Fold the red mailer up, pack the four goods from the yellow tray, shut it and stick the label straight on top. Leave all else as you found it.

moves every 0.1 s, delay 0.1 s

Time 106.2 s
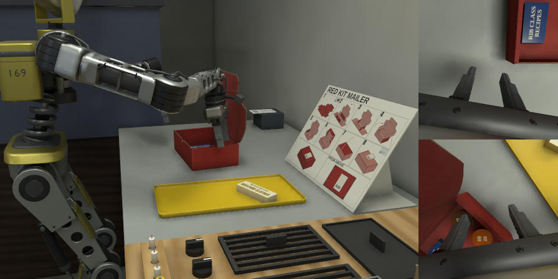C516 R514593551517598496473501404068e476540487 L459590622523597503511500401042e395549668

R522504442499520500500
R523504443499519499500
R522505443500519500500
R522504443500519500500
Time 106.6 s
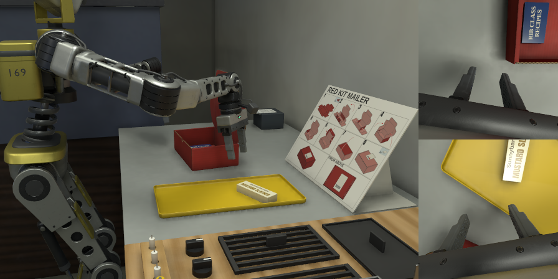C516 R525595526515598491446500416068e473538474 L459590622523597503511500401042e395549668

R521504446500518500500
R517502458500515500500
R511501470500510500500e498495493
R505501485499505500500
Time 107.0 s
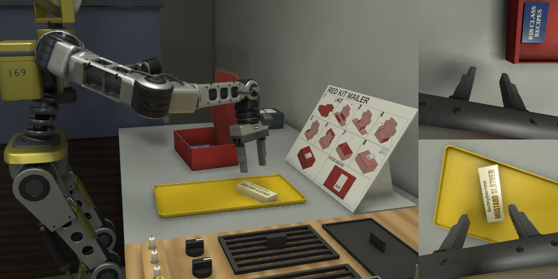C516 R533596504511599488426500433068e470538467 L459590621523597503511500401042e395549668

R502500495
hold
hold
R500511499
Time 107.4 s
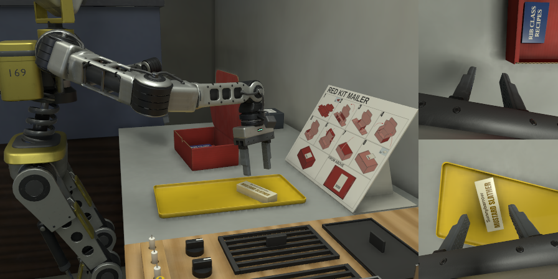C516 R535596500511598486423500436068e470537466 L459590622523597503511500401042e395549668

R499523498
R499530498
R500530499
R500525500
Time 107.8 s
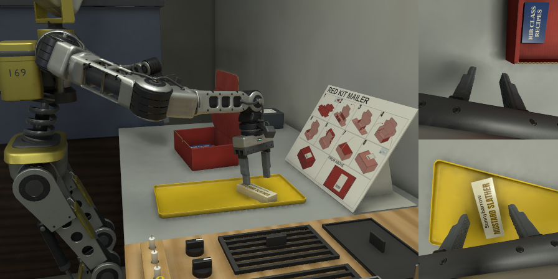C516 R535604499511598486423499436068e469540467 L459590622523597503511500401042e395549668

R500518500
R500509500
R500503500
hold
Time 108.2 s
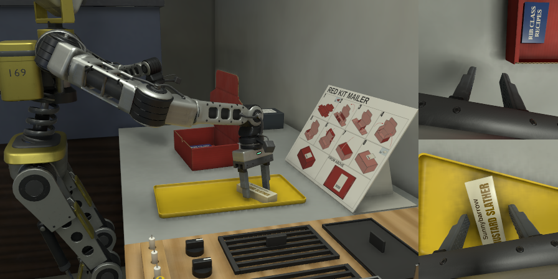C516 R535613499511598486423500436068e469543469 L459590622523597503511500401042e395549668

R500500500500500499467
hold
hold
hold
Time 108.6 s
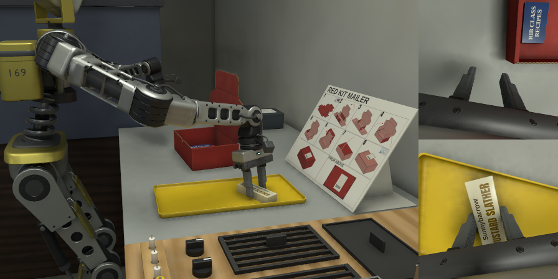C516 R535613499512598486423500436039e469543469 L459590622523597503511500401042e395549668

hold
R500500500500500500495
R500498500
R500490500
R501479500
R500469500
R499464500
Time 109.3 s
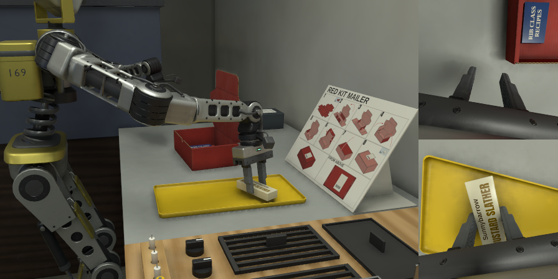C516 R535608499512598486423500436039e469542468 L459590622523597503511500401042e395549668

R500467500e502485494
R500475500e502487496
R500487500
R500496500
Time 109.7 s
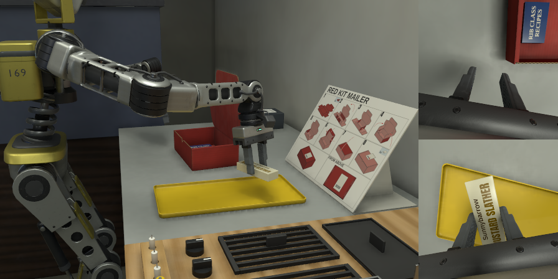C516 R535595499512598486423500436039e470536465 L459590622523597503511500401042e395549668

hold
hold
R497490507500497500500 L500500500500500500503
R494482516500493500500
R488486533500487500500
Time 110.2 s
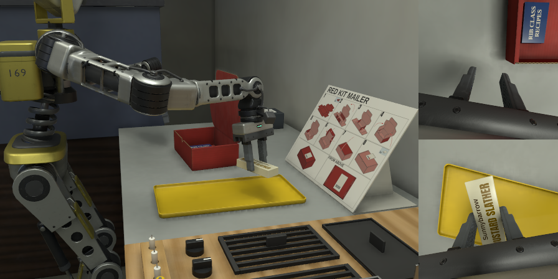C516 R534592500512598487424500435039e470535465 L459590621523597503511500401043e395549668

R481496548500481501500
R478500555500478501500
R478500556500478500500e508503519
R477501556500478500500e509503523
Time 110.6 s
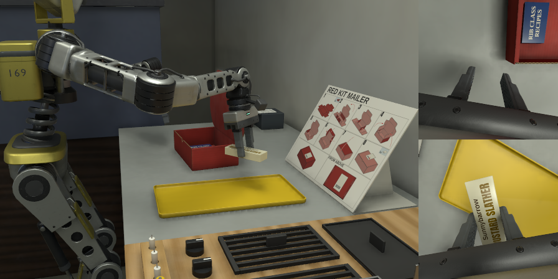C516 R527589519514598490443500418039e472536469 L459590622523597503511500401045e395549668

R478500557500477500500e509503526
R478500557500477500500e509503530
R478499557501478500500e508503532
R477500556501478500500e507503535
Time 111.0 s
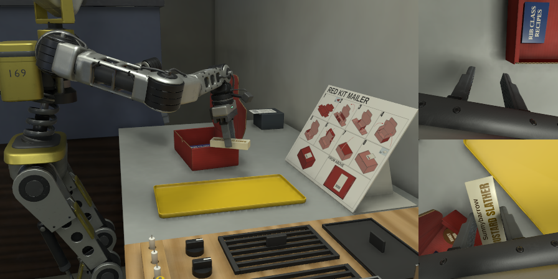C516 R517589543517598495474500403039e476537481 L459590622523597503511500401045e395549668

R477500556500477500500e505503538
R477500557500477500500e504501541
R478501556500478500500e502498541
R479507551500480500500
